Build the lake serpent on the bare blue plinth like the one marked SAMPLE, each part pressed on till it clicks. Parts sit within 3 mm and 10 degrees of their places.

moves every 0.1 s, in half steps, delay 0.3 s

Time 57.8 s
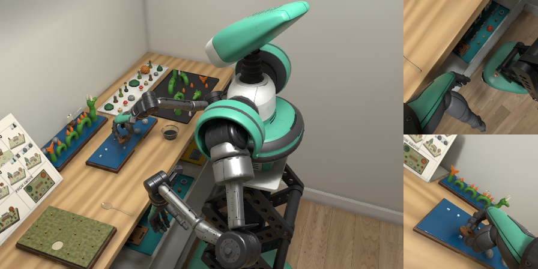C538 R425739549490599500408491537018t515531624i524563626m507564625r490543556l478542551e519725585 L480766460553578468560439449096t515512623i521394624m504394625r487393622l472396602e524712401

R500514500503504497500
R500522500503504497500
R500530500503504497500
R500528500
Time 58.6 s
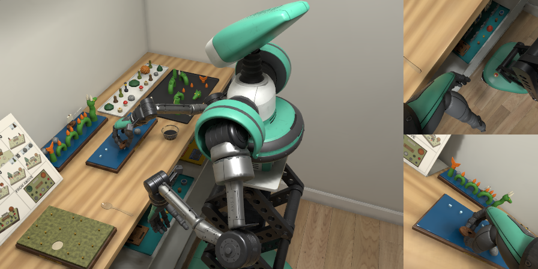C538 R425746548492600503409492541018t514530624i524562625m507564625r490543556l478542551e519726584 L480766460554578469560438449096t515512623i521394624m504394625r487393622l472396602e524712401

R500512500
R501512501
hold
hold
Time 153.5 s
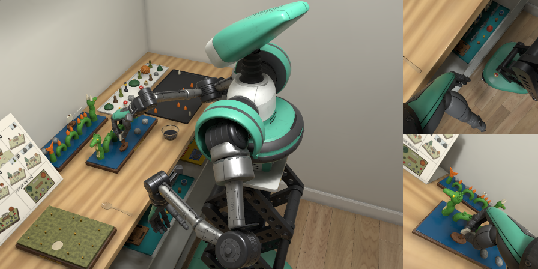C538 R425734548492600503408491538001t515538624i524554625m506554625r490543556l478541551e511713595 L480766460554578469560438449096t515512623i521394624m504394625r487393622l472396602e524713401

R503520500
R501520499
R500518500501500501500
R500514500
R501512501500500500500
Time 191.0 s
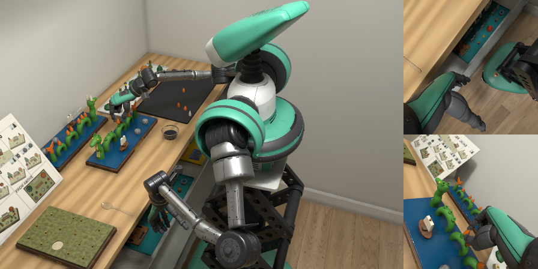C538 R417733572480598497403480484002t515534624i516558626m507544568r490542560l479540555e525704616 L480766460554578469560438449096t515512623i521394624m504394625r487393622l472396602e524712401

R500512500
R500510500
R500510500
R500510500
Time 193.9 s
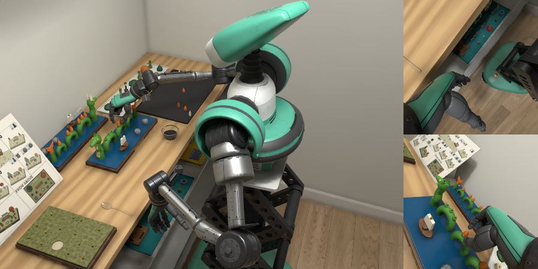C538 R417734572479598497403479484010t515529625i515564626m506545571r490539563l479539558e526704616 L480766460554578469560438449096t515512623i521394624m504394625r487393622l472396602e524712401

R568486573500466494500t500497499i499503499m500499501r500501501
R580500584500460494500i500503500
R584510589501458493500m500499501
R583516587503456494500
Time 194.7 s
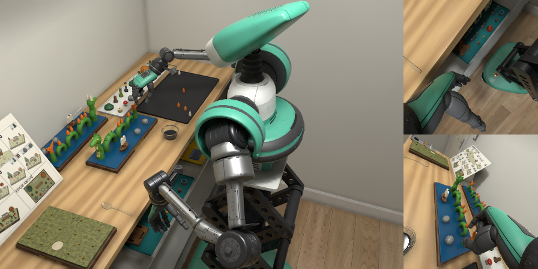C538 R442727597487599493418485445014t515526624i515567626m506544574r490540566l479539559e549692630 L480766460554578469560439449096t515512623i521394624m504394625r487393622l472396602e524712401

R581546583504460493500
R577546579504460496500
R565546567504466496500
R550540552504474496500
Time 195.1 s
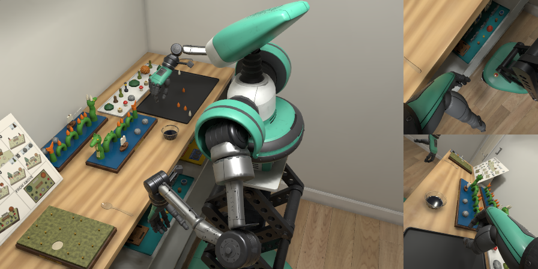C538 R460736615493599492437490423014t515526624i515567626m506544574r490540566l479539559e559690632 L480766460554578469560439449096t515512623i521394624m504394625r487393622l472396602e524712401

R533532532503484497500
R517522517501492499500
hold
R503504500
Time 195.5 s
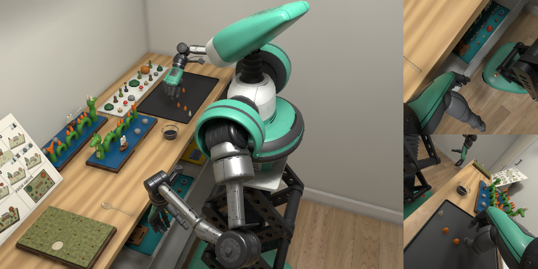C538 R474745630496600494458493409014t515526624i515567626m506544574r490540566l479539559e561690632 L480766460553578469560439449096t515512623i521394624m504394625r487393622l472396602e524712401

hold
R500500500
R500500500
R500506500501498499500e496496501
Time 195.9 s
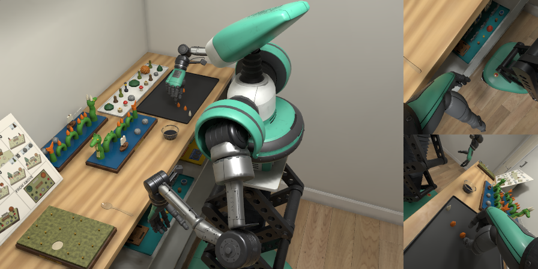C538 R476748632497600494461493408014t515526624i515567626m506544574r490540566l479539559e561690631 L480766460553578469560438449096t515512623i521394624m504394625r487393622l472396602e524712401

R500514500
R499522501501500499500
R500528500
R500520500
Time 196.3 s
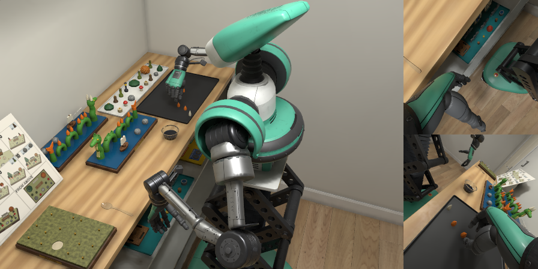C538 R476749632498600495462494408014t515526624i515567626m506544574r490540566l479539559e560690632 L480766460553578469560439449096t515512623i521394624m504394625r487393622l472396602e524712401

R500512500
hold
hold
Rt501502501i500496500
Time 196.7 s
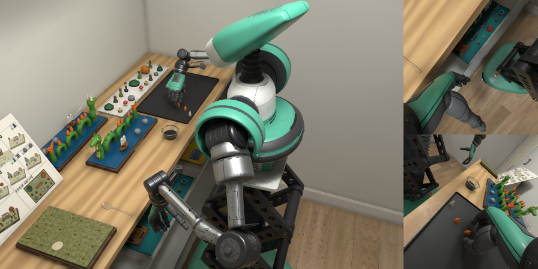C538 R476753632498600495462495408014t515526624i515567626m506544574r490540566l479539559e559692631 L480766460553578469560438449096t515512623i521394624m504394625r487393622l472396602e524712401

Rt501504501i500494500
Rt500505500i500494500
Rt500506500i500494500
Rt500506500i500494500
Rt500505500i501493500
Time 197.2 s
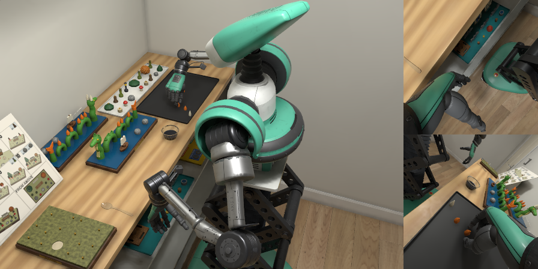C538 R476753632498600495462495408012t515527625i515564626m506544574r490540566l479539559e559692631 L480766460553578469560439449096t515512623i521394624m504394625r487393622l472396602e524712401

Ri500496500
Rt501506498i501494498r500500499
Rt501509497i502491496m500500497r500500497l500500497
Rt501509497l501500497
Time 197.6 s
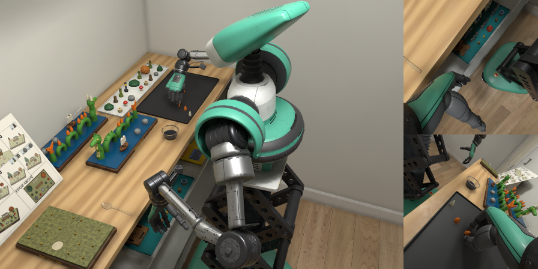C538 R476753632498600496462495408004t515532625i516558627m506544574r490540566l479539559e559692631 L480766460553578469560439449096t515512623i521394624m504394625r487393622l472396602e524712401

Rt501511497i501491497m500500497r500500497
Rm500500497r500500497l501501498
Rm500500497l500500498
R499498499m500500497r500500497l500500498
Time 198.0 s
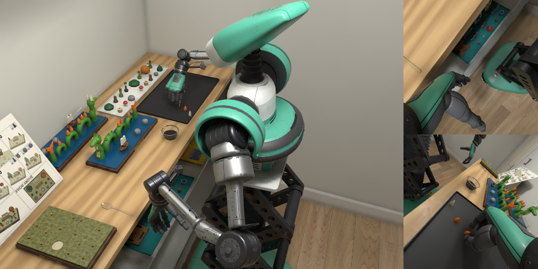C538 R476754632498600495462495408003t515532625i516556626m506544572r490540563l479539557e559692631 L480766460553578469560439449096t515512623i521394624m504394625r487393622l472396602e524712401

R499494499
R500488500m500500497r500501498l500501498
R500482500
R500482500
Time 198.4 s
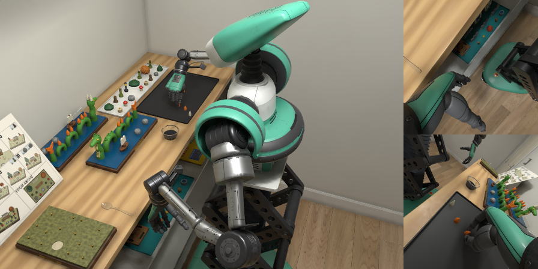C538 R476753632499600495462495408003t515533625i516557626m506544568r490540560l479539555e559692631 L480766460553578469560439449096t515512623i521394624m504394625r487393622l472396602e524712401

R500484500m500501499r499501499l500501499
hold
hold
R499498499
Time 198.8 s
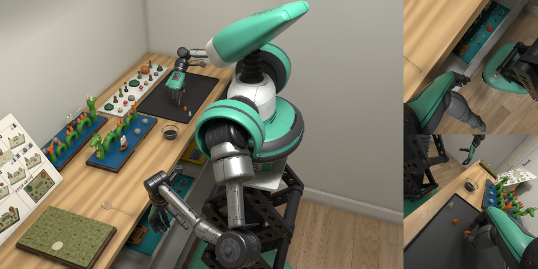C538 R476750632498600495462495408003t515533625i516557626m506544566r491541558l479540553e560691631 L480766460553578469560439449096t515512623i521394624m504394625r487393622l472396602e524712401

R493494490500504500500
R483488477500508500500
R464478459500516500500
R449470441500524500500
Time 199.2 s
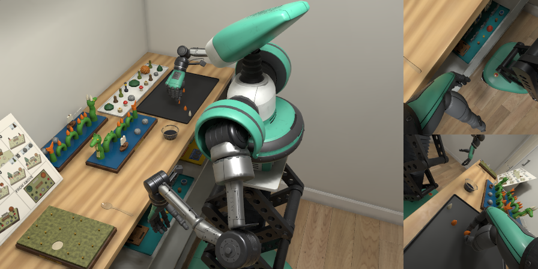C538 R476749632498600495462495408003t515533625i516557626m506545565r490542558l478541552e560691631 L480766460553578469560438449096t515512623i521394624m504394625r487393622l472396602e524712401

R437464427500530500500
R430460420500532500500
R427460417500532500500e466504497
R427460417500534500500
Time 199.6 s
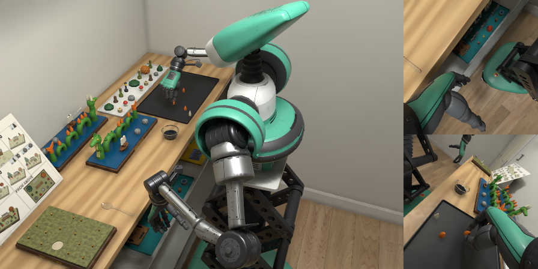C538 R469745624498600496451495413003t515533625i516557626m506545565r490542558l478541552e559691631 L480766460553578469560438449096t515512623i521394624m504394625r487393622l472396602e524712401

R427460417500534500500
R429462416500534500500
R427464414501534501500
R426466416500534503500
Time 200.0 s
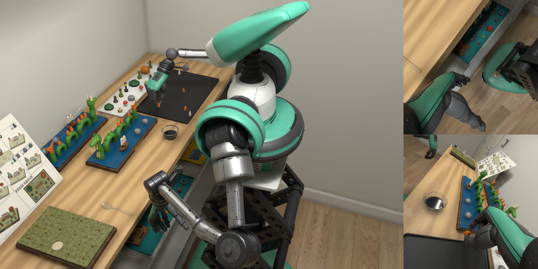C538 R453737606498600496431496427003t515533625i516557626m506545565r490542558l478541552e551692631 L480766460553578468560438449096t515512623i521394624m504394625r487393622l472396602e524712401

R426472416499534501500
R425480414500534500500
R425492414503536500500
R426504416501536501500
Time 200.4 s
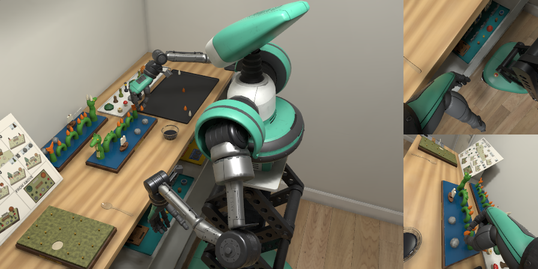C538 R439730590497600497417496444003t515533625i516557626m506545565r490542558l478541552e537695626 L480766460553578468560438449096t515512623i521394624m504394625r487393622l472396602e524712401

R434514424501530501500
R449518438500524500500e443502449
R466516461500518500500
R481514479501510501500
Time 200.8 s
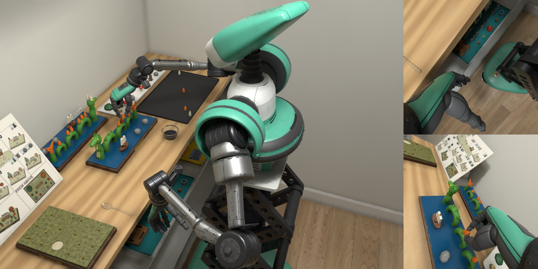C538 R420727569497600498404496471003t515533625i516557626m506545565r490542558l478541552e519697616 L480766460553578468560438449096t515512623i521394624m504394625r487393622l472396602e524712401

R493508493t502510498r500501499
R499502499
hold
hold
